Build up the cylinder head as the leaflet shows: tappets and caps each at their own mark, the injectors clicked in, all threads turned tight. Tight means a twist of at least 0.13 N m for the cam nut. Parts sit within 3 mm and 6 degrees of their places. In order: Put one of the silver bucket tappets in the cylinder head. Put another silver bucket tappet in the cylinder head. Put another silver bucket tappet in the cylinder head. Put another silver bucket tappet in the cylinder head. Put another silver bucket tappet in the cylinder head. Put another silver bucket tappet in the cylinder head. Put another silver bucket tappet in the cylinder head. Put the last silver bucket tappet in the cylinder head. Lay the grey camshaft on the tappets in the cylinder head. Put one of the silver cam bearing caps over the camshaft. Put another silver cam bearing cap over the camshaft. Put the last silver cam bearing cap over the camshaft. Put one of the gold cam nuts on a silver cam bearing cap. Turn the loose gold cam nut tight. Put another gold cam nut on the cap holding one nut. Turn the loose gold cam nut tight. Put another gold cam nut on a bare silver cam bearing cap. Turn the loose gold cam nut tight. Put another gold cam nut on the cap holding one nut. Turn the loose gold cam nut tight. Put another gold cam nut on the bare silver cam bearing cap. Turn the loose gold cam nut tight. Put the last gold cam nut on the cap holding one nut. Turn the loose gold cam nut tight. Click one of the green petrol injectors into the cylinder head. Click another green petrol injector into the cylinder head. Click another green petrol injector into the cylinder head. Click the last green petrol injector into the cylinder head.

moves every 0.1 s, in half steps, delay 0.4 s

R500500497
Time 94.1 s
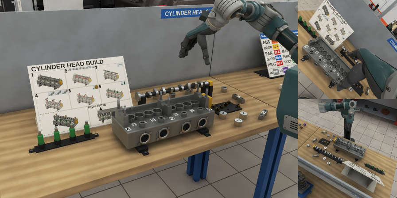C525 R544577505501600500431500573096t515488623i521606624m504606625r487607622l472604602e616544547

hold
Ri501500500r500489501l500498501
Ri502500500m501500500r500458494l502476507
Rm502500500r502436467l506446496
Rm502500500r503448447l507438468
Ri501500500r502476454l504461454
Rr501496475l502487462
Rr500500493l500501484
Rl501500495
Rr500500498 B502502501
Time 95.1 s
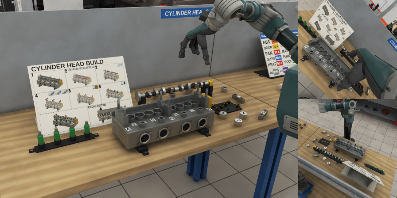C525 R544577505501600500431501573096t515488623i523606624m506606625r489544592l477551599e616544547

Rl500500498 B508506503
B516513505
Rl500500499 B525521508
B533528511
B540533514
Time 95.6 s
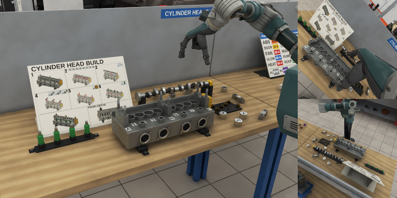C525 R544577505501600500431501573096t515488623i524605624m506606625r490540567l479539561e616544547

B545538516
B549541517
B552544518
B554545518
B554546518
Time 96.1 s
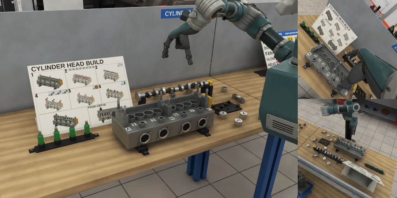C525 R526577504501600500429501571096t515488623i524605624m506606625r490540566l478539560e596544548

B553545518
B550542518
B547539516
B542535514
B536531512
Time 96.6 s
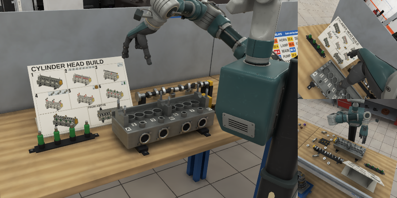C525 R488577500501600500425501566096t515488623i524605624m506606625r490540566l478539560e556544548

B529524511
B522518508
B514511505
hold
hold
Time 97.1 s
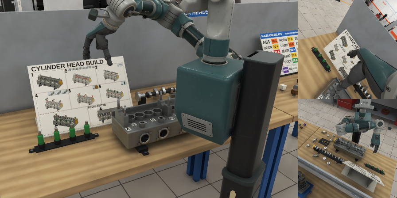C525 R455577494501600500421501562096t515488623i524605624m506606625r490540566l478539560e521543546

hold
hold
hold
hold
hold
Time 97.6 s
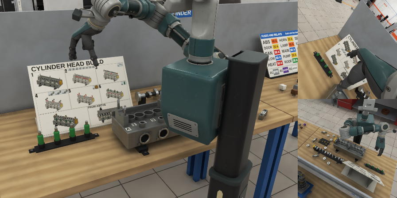C525 R447577492501600500420501560096t515488623i524605624m506606625r490540566l478539560e511543545

hold
hold
R502494511497506503500t500503501i500494501m500497500e515488508
R502490528493514504500t500509501i500488501m500491500e533476515
R505482555487526507500t500512501i500486501m500488500e554468526
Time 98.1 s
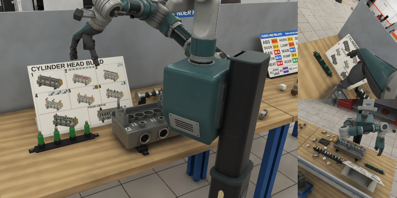C525 R447577492501600500420501561096t515488623i524605624m506606625r490540566l478539560e511544546

R506478577480536508500t500511500i500488500m500488500e560482537
R509476598473544512500t500511500i500489500m500488500e565502552
R512478609471550513500t500513500i500489500m500488500
R519480614470554515500t500513500i500495500m500488500
R523482613470554515500t500505500i500495500m500495500
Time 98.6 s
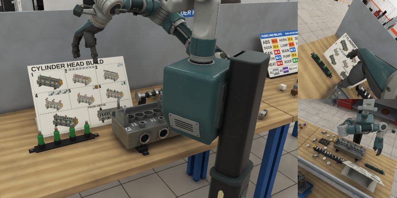C525 R447576498498600496426502568085t515496624i524594626m506598625r490540566l478539560e517540548

R530486611468554513500t500504500i500497500m500495500
R534490610468554513500t500503500
R539494609468554513500t501521497i499490499m500489498r500501498l501500498
R542498606468556513500t500501500i500499500m500499500r500501500l501500500
R547504604468556513500t500498500
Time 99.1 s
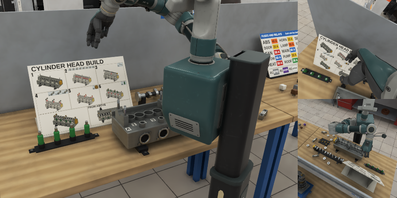C525 R450571522482596477456514589054t515512624i524581626m506582625r490540566l478539560e534543562

R550506601467556514500r500500501l500500501
R555510600465558516500e581536523
R557512597464560514500i500501500
R562516593463560513500t500499500
R565522590461560514500
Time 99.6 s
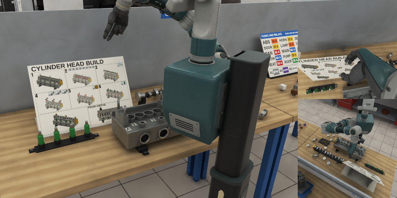C525 R459569552454582466503540592042t515519624i523576625m506577625r490541566l479539559e552552572

R568528587460564516500
R569530583458566514500
R568534576457566513500
R565538570456566514500
R564542563454566515500
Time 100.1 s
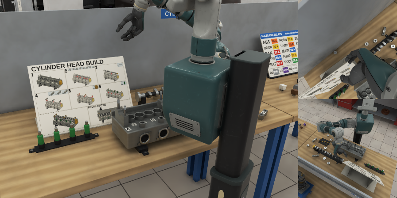C525 R473572578428564473537568563048t515515624i523578626m506578625r490540566l479539560e572562576

R560544556453566514500
R552544547451566512500
R544546541450566511500
R534546531447564511500
R525548523446562509500
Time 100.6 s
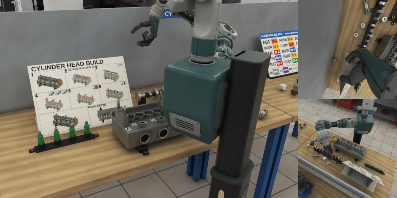C525 R490581599412548500548588506048t515515624i523578626m506578625r490540566l479539560e589572575

R509548513445562508500
R494548505443560507500
R478552494442558505500
R467556485439556502500
R456560476438556501500
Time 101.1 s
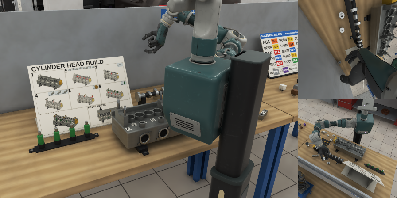C525 R501593610416546530524580445048t515515624i523578626m506578625r490540566l479539560e599578572

R449562474438556498500
R444566473439556496500e469506510
R437568471439554496500e461504511
R429568473445552497500
R416568477455548496500
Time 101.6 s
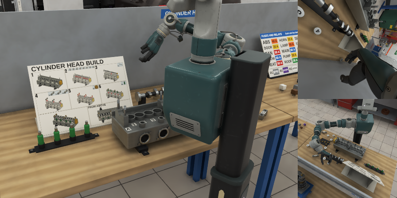C525 R496608609434563541483542411048t515515624i523578626m506578625r490540566l479539560e597580573

R407564485473534498500
R403558490492518500500
R411554490
R424554486501500501500
R441548484
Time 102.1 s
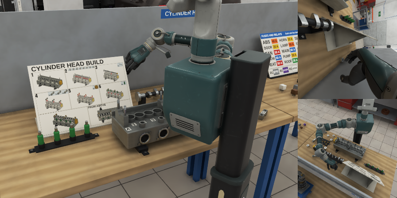C525 R479626604455583532442500419048t515515624i523578626m506578625r490540566l479539560e587582576

R452536484
R468524486
R481516491500500500500
R492508494
hold
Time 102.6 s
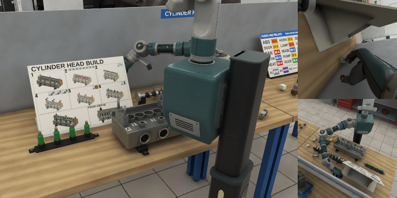C525 R459641601458585531436496423048t515515624i523578626m506578625r490540566l479539560e568587579

hold
hold
hold
R502496496
R502494493
hold
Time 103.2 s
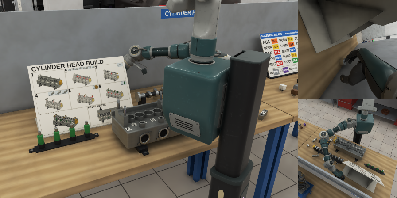C525 R454645600458585531436496423048t515515624i523578626m506578625r490540566l479539560e563589579

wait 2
R487504495
R471508492
R448514485500502500500
R434516482500504500500
R427520480
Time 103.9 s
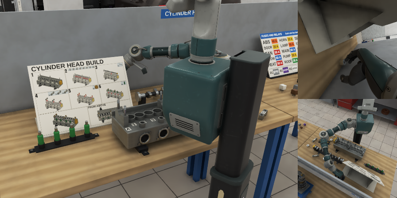C525 R454644599458585531436496423048t515515624i523578626m506578625r490540566l479539560e564589579

R431524482500504500500
R451532486
R472538491
R490532495501500501500
R499526496
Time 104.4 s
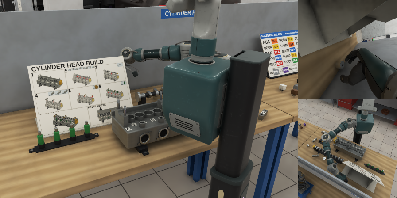C525 R441648597458585531435496424048t515515624i523578626m506578625r490540566l479539560e551591577

R501520499
R500516497
R500510497
hold
hold
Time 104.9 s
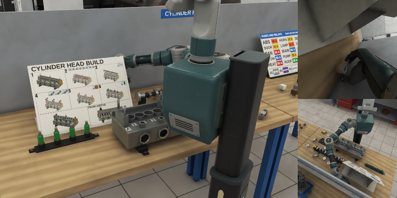C525 R434657595458585532434496425048t515515624i523578626m506578625r490540566l479539560e543596575

hold
Rt500506500i500494500m500494500
Rt500511500i500488500m500489500
Rt500512500i500488500m500488500
Rt500511500i500487500m500488500
Rt500499500i500498500m500498500
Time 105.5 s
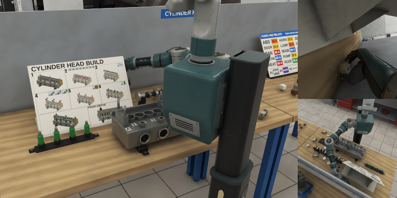C525 R434659595458585532434496425048t515515624i523578626m506578625r490540566l479539560e543597574

Rt501509498i499495498m500497498r500500499l500500499
Rt502521494i498492497m500493496r500500497l501500497
Rt503527491i498489496m500490495
Rt503525492i499488496r500500497
R500494494t503526492i499485496m500487495r500500497l501500497
